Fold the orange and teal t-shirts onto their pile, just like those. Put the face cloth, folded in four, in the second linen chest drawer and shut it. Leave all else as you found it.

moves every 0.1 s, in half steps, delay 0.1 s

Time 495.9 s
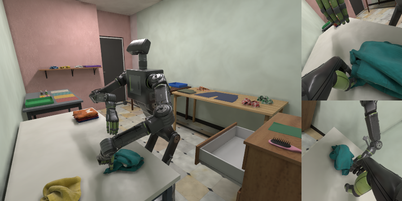C515 R442609468489599492544497410044t515517624i521577626m504577625r488577622l472580610e385571551 L444642423507600505560500420000t516464624i517448626m506455562r490457556l478458551e518563417

R470484537496506495500 L487464509497500502500
R468484538496506495500 L485460511
R466484538495508496500 L485460511498500504500
R465484540495508496500 L483458510
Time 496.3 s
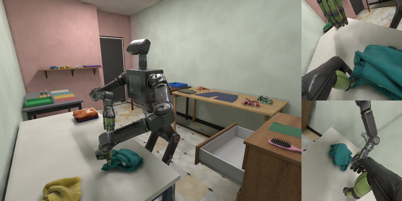C515 R435606475492599489540493408059t515510624i521584625m504584625r487585622l472587609e381570561 L441635424505600504560500420000t516464624i517448626m506455562r490457556l478458551e519560416

R465480540495508494500 L481456511
R463480542495508494500 L479452513497502502500
R461480541494510495500 L478450514
R462482543495510496500 L478450514498500504500e491480494
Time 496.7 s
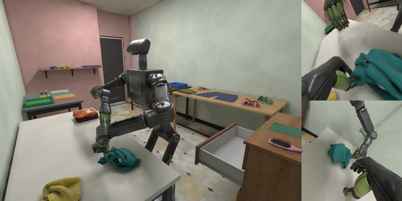C515 R427602483495599485533488407059t515510624i521584625m504584625r488585622l472587609e378569575 L437626426503600502560500420000t516464624i517448626m506455562r490457556l478458551e518558415

R462482543495510494500 L475448516498500504500e488478494
R462480543495510494500 L473446517498500504500
R462480543494510495500e500470572 L471442518498498504500
R462480540494510495500 L470440520496498505500
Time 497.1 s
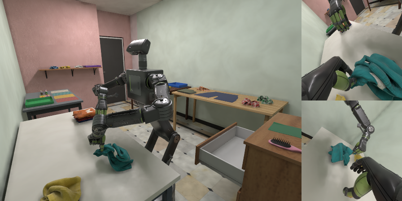C515 R419599492498598482525483405059t515510624i521584625m504584625r488585622l472587609e377565590 L431615429500600501559500420000t516464624i517448626m506455562r490457556l478458551e516553414

R462480540494510492500 L467438522496498505500
R462482540494510492500 L463438524496496505500
R464482539494510495500 L460434527496496505500
R466482535492512496500 L457432529496498505500
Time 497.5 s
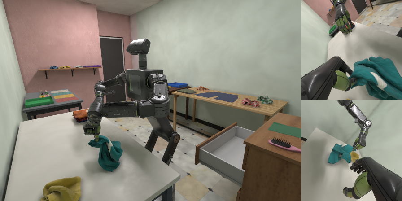C515 R410595500502597477517477404059t515510624i521584625m504584625r488585622l472587609e379559605 L424602433497600498561501421000t516464624i517448626m506455562r490457556l478458551e512549413

R468484534492512496500 L457432529496496505500
R469484532492514499500 L455430530496496505500
R470484534490514503500 L454428531495496506500e455466503
R472484533490514503500 L455430530495496506500e456464505
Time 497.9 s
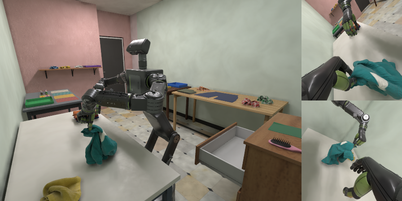C515 R403591507501596471507471405059t515510624i521584625m504584625r488585622l472587609e383553618 L414588439493600495563501422000t515464624i517448626m506455562r490457556l478458551e504545414

R471484531490514503500 L457430529496498505500e456468507
R472484530490514503500 L458432528498498507500e457468509
R472484530488514504500 L460434527498496507500
R474484529488514501500 L466434525496496505500
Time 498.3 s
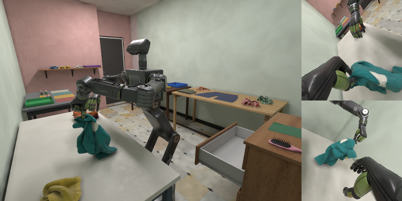C515 R396588513496593464498464407059t515510624i521584625m504584625r488585622l472587609e389547629 L404573445489599492565501424000t515464624i517448626m506455562r490457556l478458551e495537415

R474486526488514501500 L469436522496496505500
R474486526490514503500 L470436520498494507500
R478486524490512503500 L471440518498494507500
R479486523490512503500 L473440517498494507500
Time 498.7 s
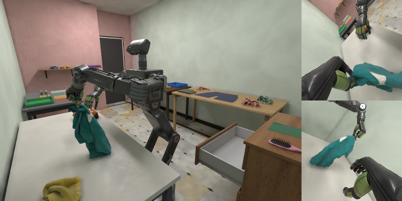C515 R389585519491590456489456411059t515510624i521584625m504584625r488585622l472587609e396540637 L396559450485598489567502426000t515464624i517448626m506455562r490457556l478458551e487530418

R478488521490514503500 L475442516498494507500
R480488520490514503500 L477444517498494507500
R483488520490512503500 L479446515498494507500e479468515
R483488517490512503500 L479446515498496507500e480464517
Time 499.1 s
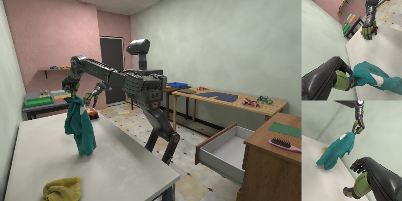C515 R384583523485586451481449416059t515510624i521584625m504584625r488585622l472587609e400534641 L389547453481597487570504429000t515464624i517448626m506455562r490457556l478458551e481524421

R485490516491512501500 L481448514498496507500
R485490516491512501500 L482452513496494505500
R488490514491512501500 L484454512498494504500
R488490511492512503500 L484454512499496506500
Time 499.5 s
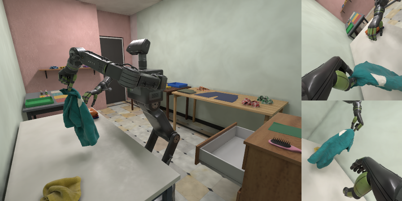C515 R380581527480583447475444421059t515510624i521584625m504584625r488585622l472587609e404532644 L384538456478596485572506431000t515463624i517448626m506455562r490457556l478458551e477517425

R490492510492510503500 L485456511499496506500
R491492509491510501500 L487458509498496504500
R491492509491510501500 L489462508498496504500
R493492508494508502500 L490464507498496504500
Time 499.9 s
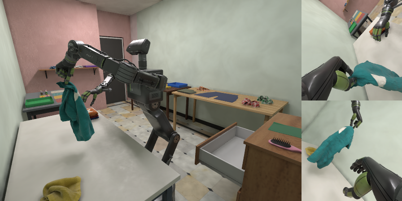C515 R377579529474579444470438427059t515510624i521584625m504584625r488585622l472587609e407532645 L380529459476595483575507434000t515463624i517448626m506455562r490457556l478458551e473512429

R494494505494508502500 L492466506498496504500
R495494504494508502500 L493466508499496506500
R497494502494506502500 L495472506
R500496503 L498482501500498503500
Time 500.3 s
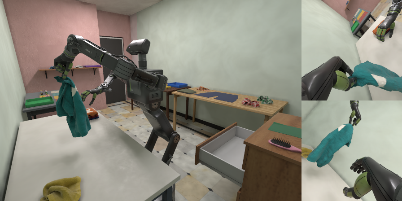C515 R374578531469575442466434433059t515510624i521584625m504584625r488585622l472587609e407532646 L377520460473594480577508436000t515463624i517448626m506455562r490457556l478458551e471508432

L503492500
R503498500500500500500
hold
hold
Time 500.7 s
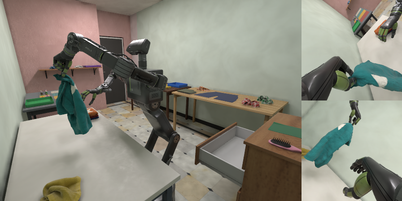C515 R374578531468574441465433435059t515510624i521584625m504584625r488585622l472587609e408532646 L376518461472594480577509437000t515463624i517448626m506455562r490457556l478458551e471507433

hold
hold
R503498498 L504498499
R505498496 L506498498
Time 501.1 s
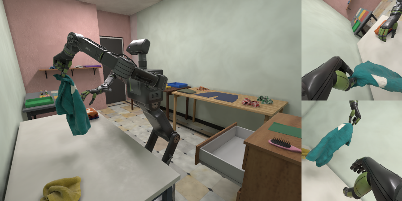C515 R374578531468574441465433435059t515510624i521584625m504584625r488585622l472587609e408532646 L376518461472594480577509437000t515463624i517448626m506455562r490457556l478458551e471507433

hold
hold
L504498499
hold
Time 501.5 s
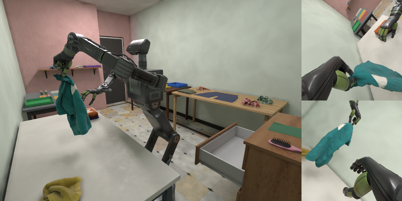C515 R374578531468574441465433435059t515510624i521584625m504584625r488585622l472587609e407532646 L376518461472594480577509437000t515463624i517448626m506455562r490457556l478458551e471508432

hold
hold
hold
hold
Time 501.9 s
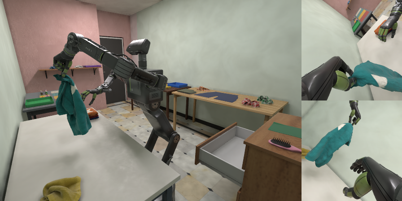C515 R374578531468574441465433435059t515510624i521584625m504584625r488585622l472587609e407532646 L376518460472594480577509437000t515463624i517448626m506455562r490457556l478458551e471508432

hold
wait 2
L506498498 B500499500
L506498495 B500498500
L508498494 B500496500
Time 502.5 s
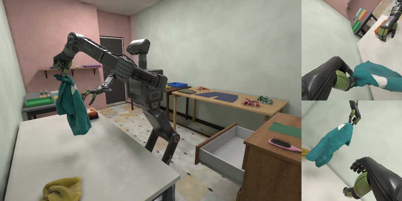C515 R374578531468574441465433435059t515510624i521584625m504584625r488585622l472587609e407532646 L377518460472594480577509437000t515463624i517448626m506455562r490457556l478458551e471508432

L510496493 B500495500
L511496492 B500494500
L513498488e508496494 B501493500
L515498484e514496492 B501491500
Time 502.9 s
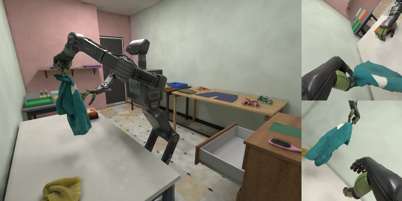C515 R373578532468574441465433435059t515510624i521584625m504584625r488585622l472587609e406532647 L377518460472594480577509437000t515463624i517448626m506455562r490457556l478458551e471508433

L515496484500500500500 B501490500
L518498484 B500489500
L521498482 B500488499
L521498482 B501487499
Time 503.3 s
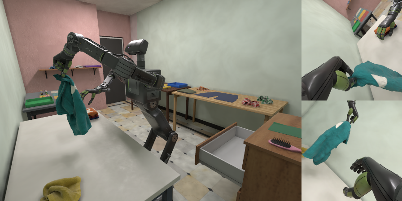C515 R370578535468574441465433435059t515510624i521584625m504584625r488585622l472587609e403532651 L377518460472594480577509437000t515463624i517448626m506455562r490457556l478458551e471508434

L522496479 B501486500
L521498475 B501486500
L524500475 B501485500
L525498477 B501484500
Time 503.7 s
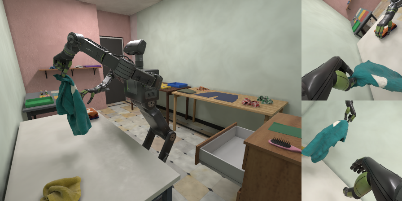C515 R366578540468574441465433435059t515510624i521584625m504584625r488585622l472587609e400532655 L377518460472594480577509437000t515463624i517448626m506455562r490457556l478458551e471509436

L526496474 B500484500
L524496475 B500484499
L527498473 B501483499
L527498473 B501483500
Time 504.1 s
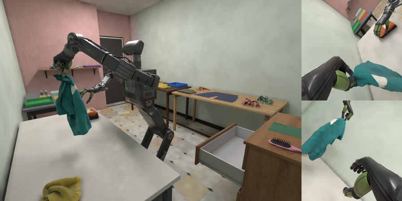C515 R362578546468574441465433435059t515510624i521584625m504584625r488585622l472587609e396532661 L377518460472594480577509437000t515463624i517448626m506455562r490457556l478458551e471511438

L524498472 B501483500
L526498474 B501483500
L527498476e523500491 B501483500
L526498474 B501484500
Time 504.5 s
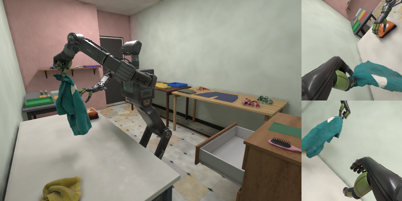C515 R357578551468574441465433435059t515510624i521584625m504584625r488585622l472587609e391532666 L377518460472594480577509437000t515463624i517448626m506455562r490457556l478458551e470512441

L526496474 B501484500
L524498475 B501484500
L524500475 B501485500
L520498480 B501486499
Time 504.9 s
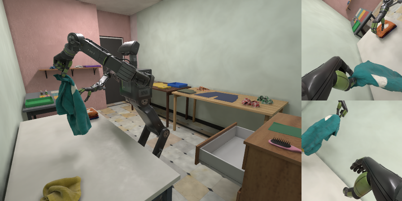C515 R352578556468574441465433435059t515510624i521584625m504584625r488585622l472587609e386532672 L377518460472594480577509437000t515463624i517448626m506455562r490457556l478458551e470513445

L522496479500498500500 B500487499
L522496479 B500487500
L521498482 B501488500
L517498483 B501489500
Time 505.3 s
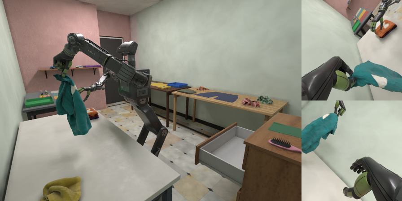C515 R349578561468574441465433435059t515510624i521584625m504584625r488585622l472587609e383532676 L377518460473594480577509437000t515463624i517448626m506455562r490457556l478458551e470514448

L514498485 B500491500
L512498486 B500492500
L515498489 B501493500
L513498491 B501494500
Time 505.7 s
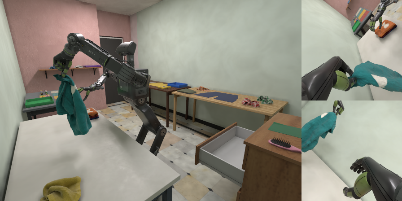C515 R346578564468574441465433435059t515510624i521584625m504584625r488585622l472587609e380532680 L377518460473594480577509437000t515463624i517448626m506455562r490457556l478458551e469515450

L510498493 B500495500
L508498494 B500497500
B500498500
hold
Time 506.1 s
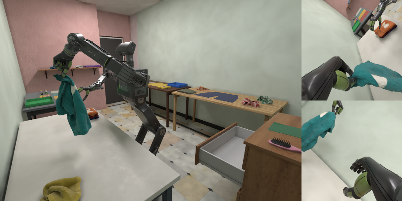C515 R344578566468574441465433435059t515510624i521584625m504584625r488585622l472587609e379532681 L377518460473594480577509437000t515463624i517448626m506455562r490457556l478458551e469515451

hold
hold
hold
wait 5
R502492489498504494500 L506498501497508500500
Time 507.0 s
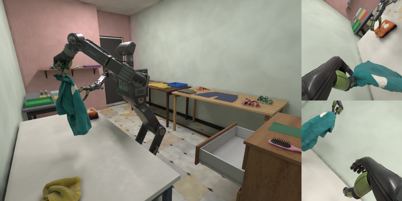C515 R344578566468574441465433435059t515510624i521584625m504584625r488585622l472587609e378532681 L377518460473594480577509437000t515463624i517448626m506455562r490457556l478458551e469515452

R502484479495506486500 L507498502495516496500
R503482470494508482500 L505500504494522495500
R502480469494508482500 L505500504492524496500
R502478466493510480500 L507500502491526494500
